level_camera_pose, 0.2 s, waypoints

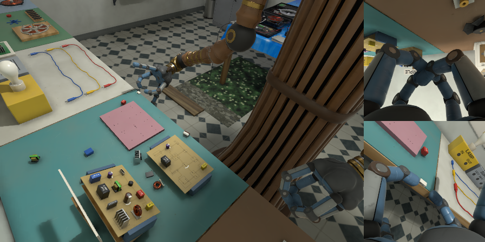R -161 638 852, -71 25 -66, -68 1 74, 33, tips 0 -26 163, 146 0 157, 0 26 162, -146 0 157. L 293 518 230, -75 64 -17, 60 54 -59, 0, tips 0 -5 134, 8 6 151, -3 -6 152, -7 7 151. Base. Camera 652, 4 70 71, 100 -6 0
R460659463429525434432501574033t500500500i500500500m500500500r500500500 L573629308425564483560554441000t500500500i500500500m500500500r500500500 B500500500

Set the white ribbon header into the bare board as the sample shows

R459660463427511433433500574033 Lt500513528i500493377m503496375r496491374
